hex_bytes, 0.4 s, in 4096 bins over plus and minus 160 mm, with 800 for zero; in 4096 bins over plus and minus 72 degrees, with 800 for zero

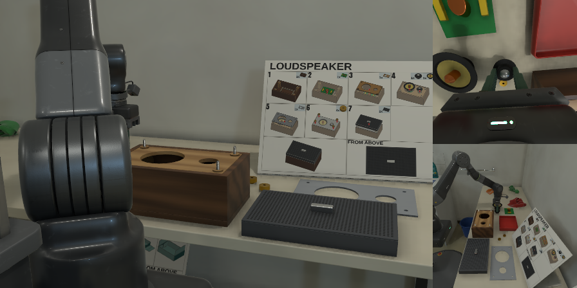R -245 321 1111, 0 100 0, 94 0 -33, 34. Base. Camera 381, 0 26 97, 100 1 0

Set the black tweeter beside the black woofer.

7FD8078F6800800800FFF800800800
